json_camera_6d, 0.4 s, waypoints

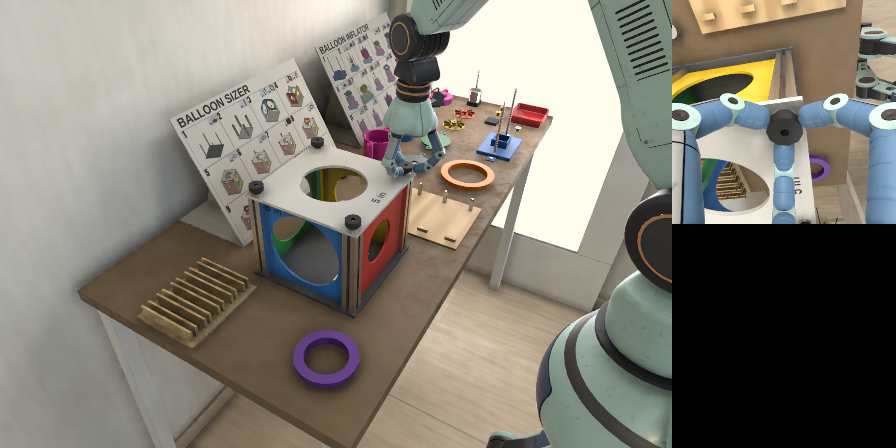R 132 -102 947, 0 80 60, 33 57 -75, 26, tips 0 -21 132, 19 10 132, -18 11 133. Base. Camera 690, 0 -80 -60
{"arm": {"position": [0.132, -0.102, 0.947], "rotation": [0.944, -0.196, 0.264, 0.329, 0.571, -0.752], "gripper": 0.026, "thumb": [0.000, -0.021, 0.132], "index": [0.019, 0.010, 0.132], "middle": [-0.018, 0.011, 0.133]}, "base": [0.000, 0.000, 0.000]}

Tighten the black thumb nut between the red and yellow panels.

{"arm": {"position": [0.133, -0.102, 0.947], "rotation": [0.998, 0.044, -0.054, -0.069, 0.605, -0.794], "gripper": 0.009, "thumb": [0.000, -0.017, 0.130], "index": [0.013, 0.008, 0.129], "middle": [-0.012, 0.007, 0.130]}, "base": [0.000, 0.000, 0.000]}
